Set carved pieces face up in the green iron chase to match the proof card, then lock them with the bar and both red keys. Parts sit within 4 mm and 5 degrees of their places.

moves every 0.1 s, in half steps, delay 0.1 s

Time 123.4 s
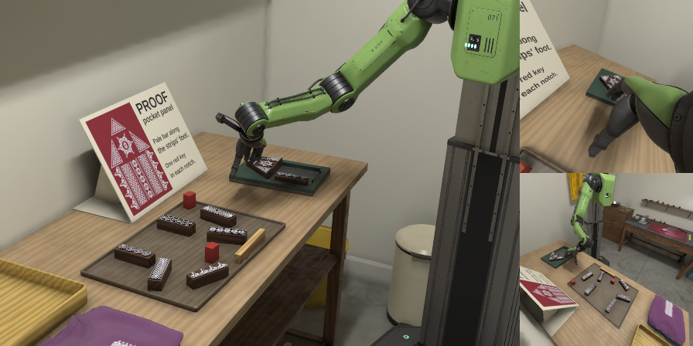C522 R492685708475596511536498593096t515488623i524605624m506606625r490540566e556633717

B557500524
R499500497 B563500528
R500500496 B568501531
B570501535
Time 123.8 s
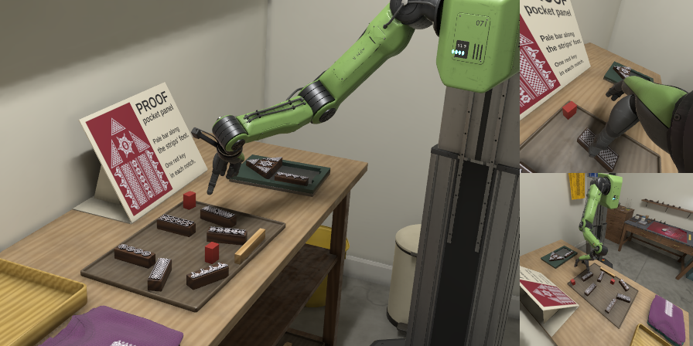C522 R477685677474596510529498596096t515488623i524605624m506606625r490540566e540632691

B570501535
B568501535
B564501534
B558501532
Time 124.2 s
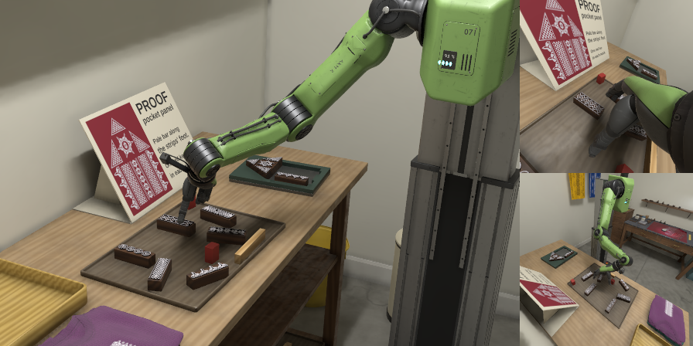C522 R461686635474596507519498598096t515488623i524605624m506606625r490540566e523633656

R502498501 B550500528
B542500523
B532500519
B521500514
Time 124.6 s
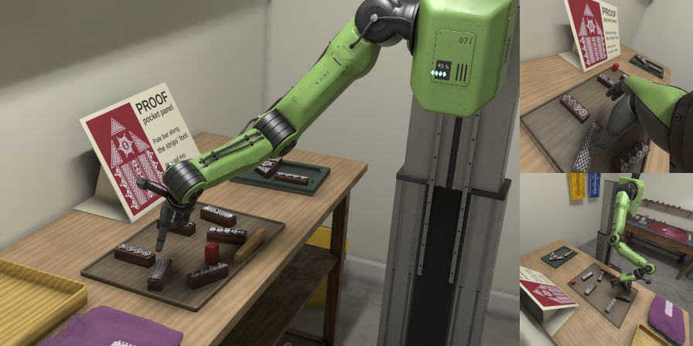C522 R453685603473596505511498599096t515488623i524605624m506606625r490540566e513633629

R502498504 B510499507
hold
hold
hold
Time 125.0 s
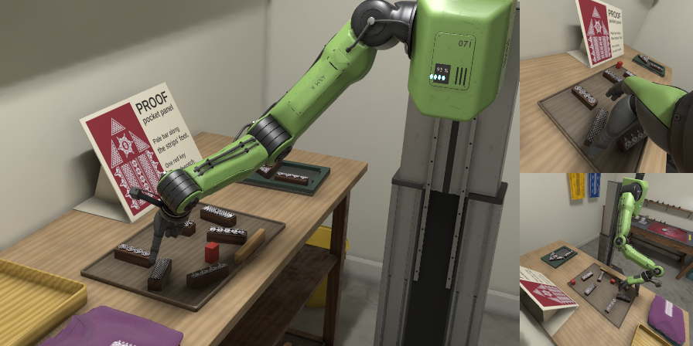C522 R452685594473596505509498600096t515488623i524605624m506606625r490540566e510633621

hold
hold
hold
hold
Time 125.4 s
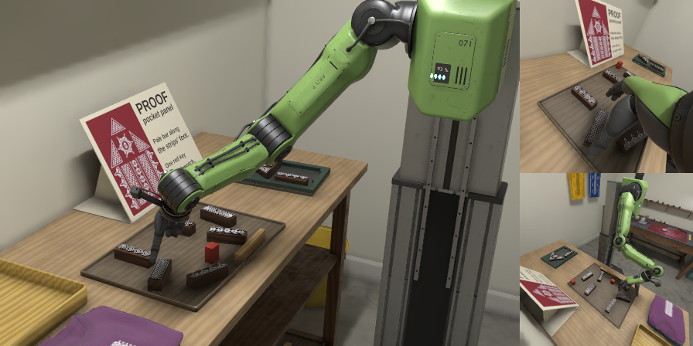C522 R452685594473596504509498600096t515488623i524605624m506606625r490540566e510633621

R500516507501502498500 B500500500
R500536512502504494500
R500548512502504494500
R500550507499504494500
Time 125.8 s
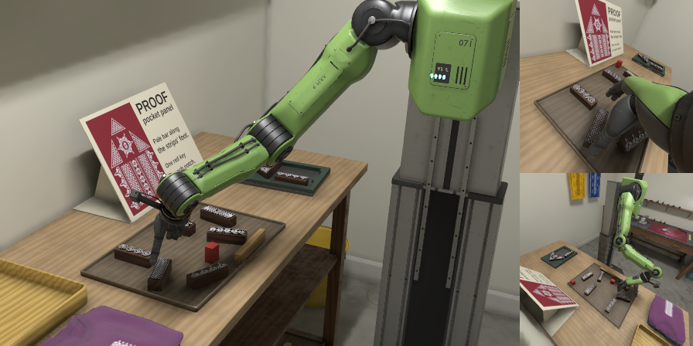C522 R452689596475597505510497599096t515488623i524605624m506606625r490540566e511633620

R501542503497502498500
R500528500
R500514500
R500506500500500500500
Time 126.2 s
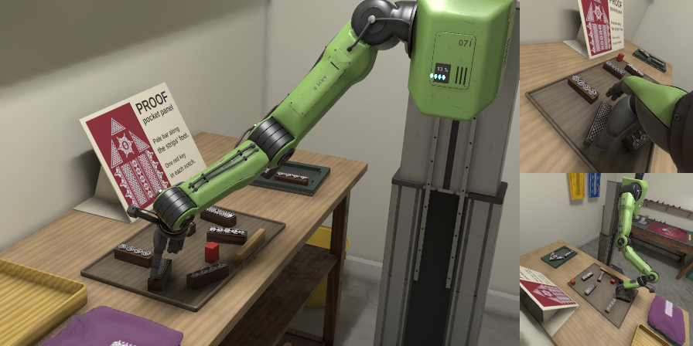C522 R452697597477597504512498599096t515488623i524605624m506606625r490540566e512633617

hold
hold
R500504500500500500500
R500508500
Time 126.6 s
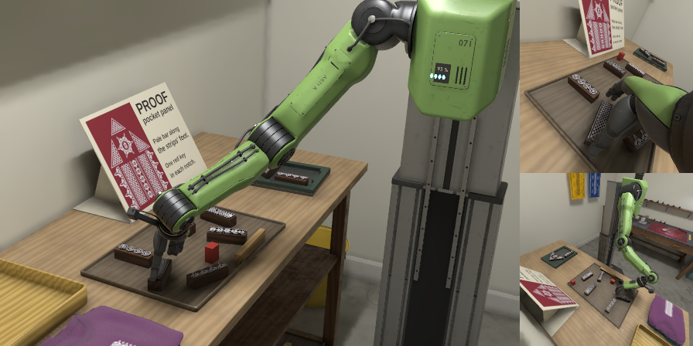C522 R452698597477597504512498599096t515488623i524605624m506606625r490540566e512633617

R500514500498500499500
R501518498
R501518498498500499500
R500514500t500506502i500493502m500496500
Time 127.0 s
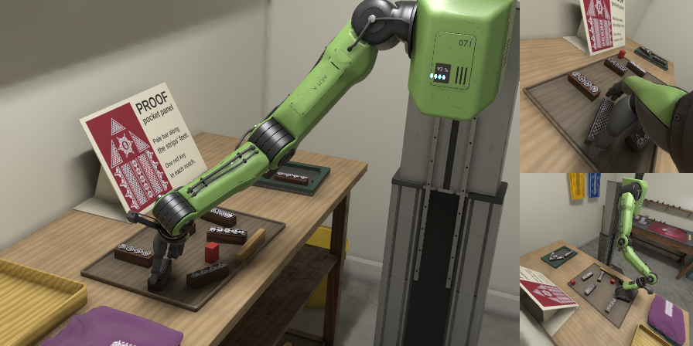C522 R452701597478597503512499599096t515488623i524605624m506606625r490540566e512633616

Rt500507502i500490502m500495500
Rt500507501m500495500
Rt500501500i500498501m500495500
Rt500503501i499497501m500499500
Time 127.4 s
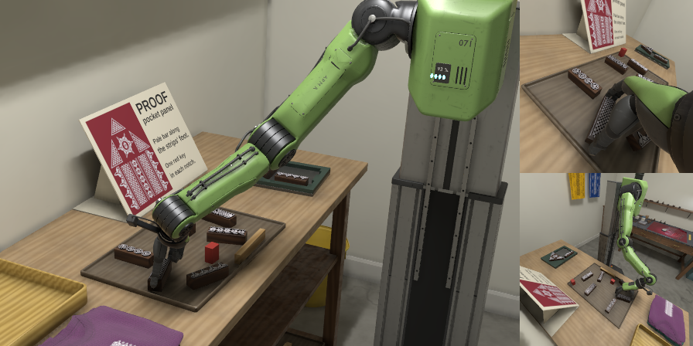C522 R452703597478598503512500599096t515490624i524601625m506602625r490540566e512633615

Rt500512503i499493501m500496500r500500499
Rt501522504i499488502m500492501r500500497
Rt501527504i499487502m500489501
R502500501500500500500i499487502r500500497
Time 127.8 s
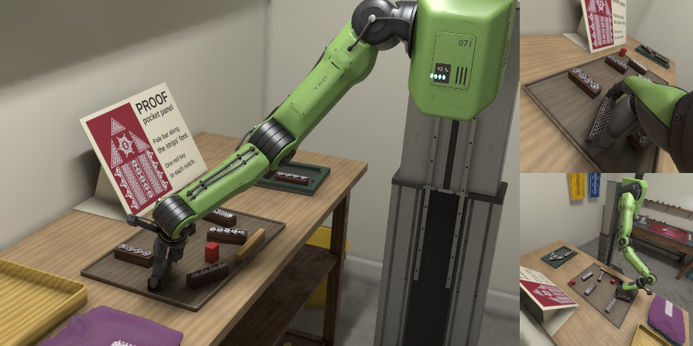C522 R452703597478598503512500599095t515491624i524600625m506601625r490540565e512633615

Ri499486502r500500497
hold
R502492501502500501500r500500497
R500480500
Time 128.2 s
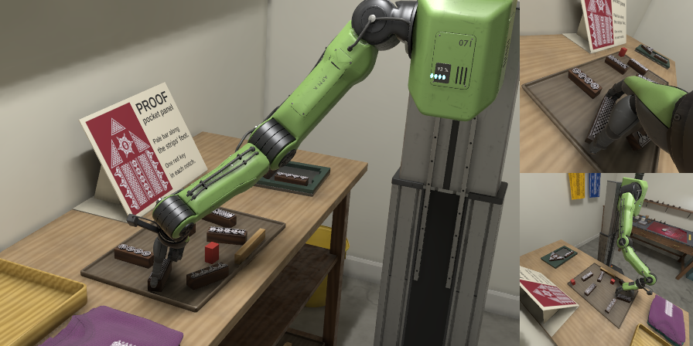C522 R452703597478598502512500599094t515491624i524600625m506601625r490540561e512633615

R499464502503500502500t500525503i500486502r500501497
R498448499506500502500
R493428493505502503500
R486420489502498504500m500489500r500501499
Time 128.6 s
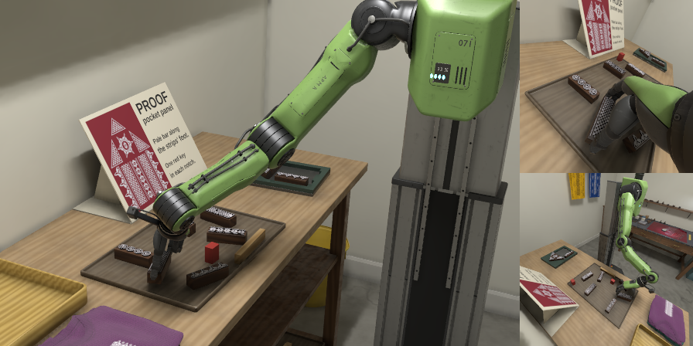C522 R451696597477597505512498599094t515492624i524600625m506601625r490541557e511633618

R485450498498478511500
R490494512493454515500
R498512522493440515500r500501499
R506510520494436513500
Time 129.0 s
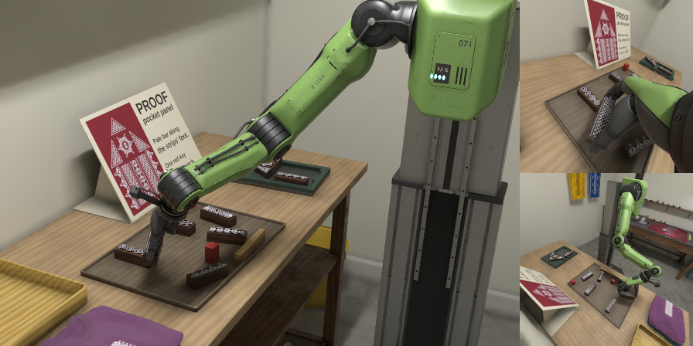C522 R448686596470595500496499600094t515492624i524600625m506601625r490542557e511633627

R514504516497436512500
R519500512499436509500
R524496510503438507500
R528494513504438505500
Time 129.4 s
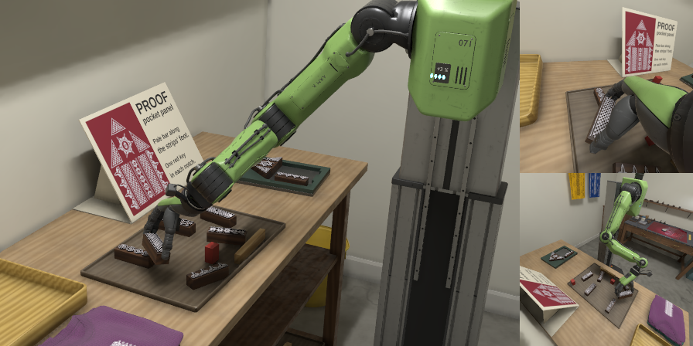C522 R450687599466592482452499588094t514492624i524600625m506601625r490543556e514631649

R533492511508436503500
R539492510509436501500
R540492508510438499500t502524503i499486502
R539492506511442497500
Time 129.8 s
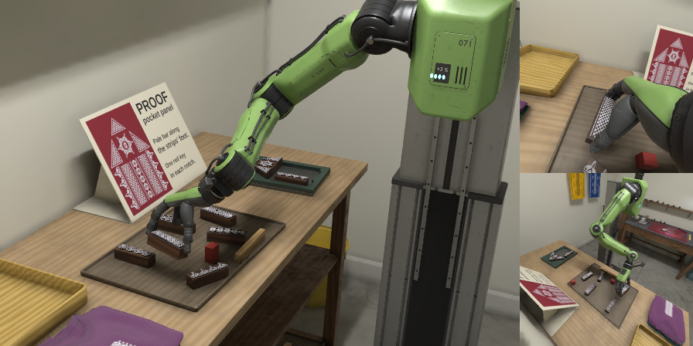C522 R457686601475593473418494557094t514492624i524600625m506601625r490543556e512620667

R540492504514446497500
R541494502515450495500
R537498502512460496500
R528500501508472495500
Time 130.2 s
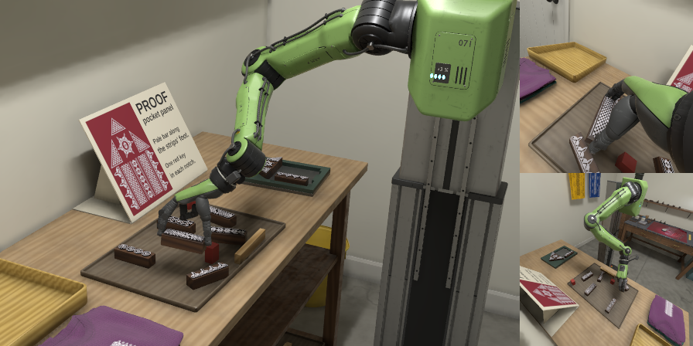C522 R466684602487596475402492520094t515492624i524600625m506601625r490543556e506605674

R516500501504484498500
hold
hold
hold
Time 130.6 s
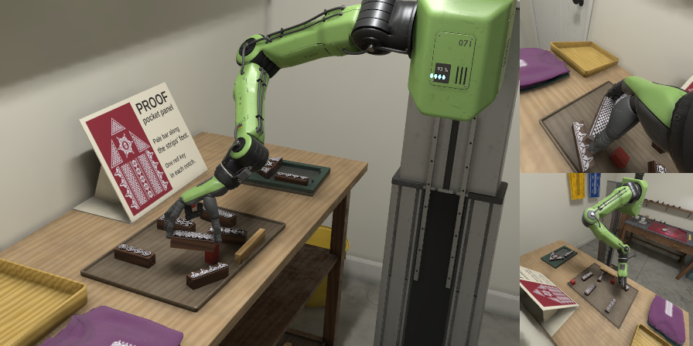C522 R470684602493597477400494506094t515492624i524600625m506601625r490543556e503599675

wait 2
R501500503
hold
R500498500500500500500
R500498500
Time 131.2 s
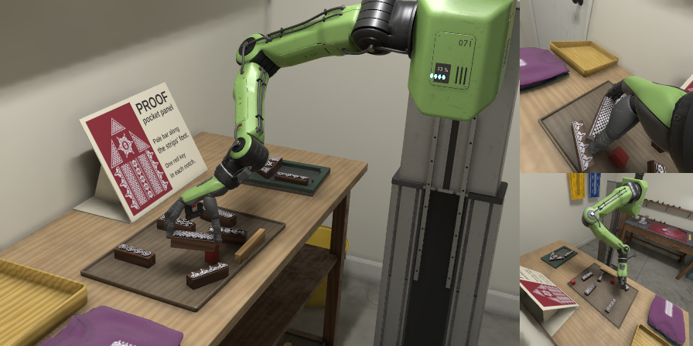C522 R470684603493597477400494506094t515492624i524600625m506601625r490543556e503599675

hold
B499500500
B493500497
B481500492
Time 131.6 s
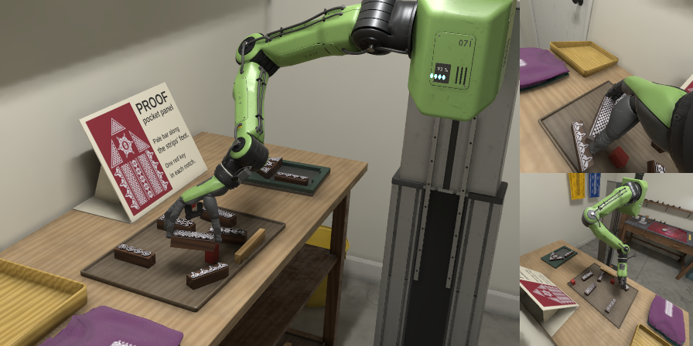C522 R470684603493597477400494506094t515492624i524600625m506601625r490543556e503599675

B467500487
B455501481
B445501477
R502498504 B439502475
